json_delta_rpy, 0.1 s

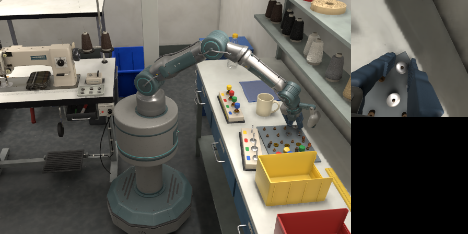R 767 -118 27, 38 31 -87, 82 -54 16, 34. Camera 357 -1580 1025, -10 82 -56, 99 12 0

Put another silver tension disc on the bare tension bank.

{"arm": {"grip": 0.25}}
